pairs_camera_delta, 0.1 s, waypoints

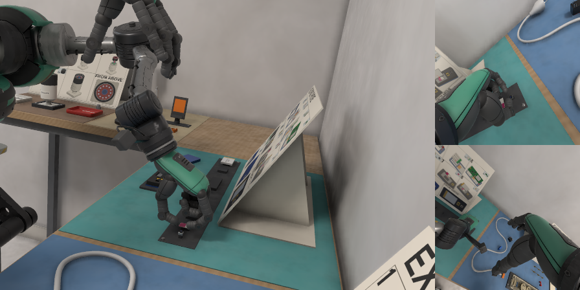R -122 -115 533, -14 95 27, 98 17 -9, 96, tips 15 -12 123, 21 106 124, 4 106 125, -13 107 122, -28 104 102. L -64 148 694, -14 95 27, -97 -18 15, 5, tips 18 -32 106, 18 -62 108, 6 -43 74, -10 -41 66, -21 -40 59. Base. Camera 359, 14 -95 -27

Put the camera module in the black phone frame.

R: position x=+1 y=+0 z=+1 | L: position x=+1 y=+2 z=+0 rotation rx=-0.2 ry=+0.0 rz=-0.1 grip=-1 thumb thumb_x=+0 thumb_y=+0 thumb_z=-1 index index_x=-1 index_y=+0 index_z=+0 middle middle_x=+0 middle_y=+0 middle_z=-1 ring ring_x=+0 ring_y=+1 ring_z=+0 little little_x=-1 little_y=+0 little_z=+0 | base forward=+0 left=+0 turn_left=+0.0
